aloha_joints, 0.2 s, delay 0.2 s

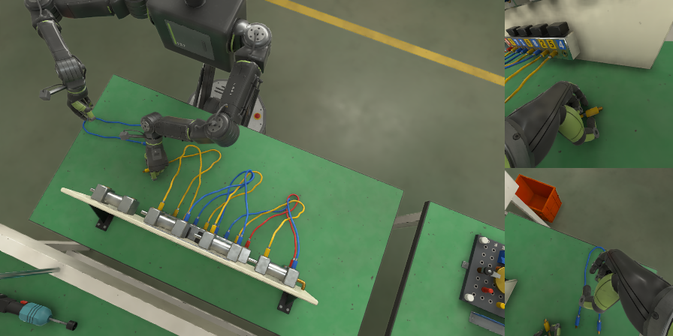R joints 91 64 -83 119 -104 90 -23, 474 -256 1000, 39 52 -76, 1 -83 -56, 15, tips 17 26 107, 17 68 107, 7 43 74, -10 40 66, -22 39 59. L joints 88 6 -113 92 -136 81 -28, 537 -28 854, 29 -30 -91, -72 -70 0, 15, tips 17 -26 107, 17 -68 107, 6 -43 74, -10 -40 66, -21 -39 60. Torso joints 404. Base. Camera 653 462 2110, -22 -9 -97, -39 92 0
[1.538, 0.110, -1.979, 1.601, -2.376, 1.405, -0.488, 0.15, 0.017, -0.026, 0.107, 0.017, -0.068, 0.107, 0.006, -0.043, 0.074, -0.010, -0.040, 0.066, -0.021, -0.039, 0.060, 1.595, 1.109, -1.452, 2.070, -1.807, 1.570, -0.398, 0.15, 0.017, 0.026, 0.107, 0.017, 0.068, 0.107, 0.007, 0.043, 0.074, -0.010, 0.040, 0.066, -0.022, 0.039, 0.059, 0.404, 0.000, 0.000, 0.000]

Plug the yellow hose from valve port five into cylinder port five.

[1.521, 0.103, -1.988, 1.583, -2.389, 1.393, -0.484, 0.15, 0.017, -0.026, 0.107, 0.017, -0.068, 0.107, 0.006, -0.043, 0.074, -0.010, -0.040, 0.066, -0.022, -0.039, 0.060, 1.594, 1.108, -1.452, 2.068, -1.807, 1.570, -0.399, 0.15, 0.017, 0.025, 0.107, 0.017, 0.069, 0.107, 0.007, 0.044, 0.074, -0.010, 0.040, 0.066, -0.021, 0.039, 0.059, 0.404, 0.000, 0.000, 0.000]
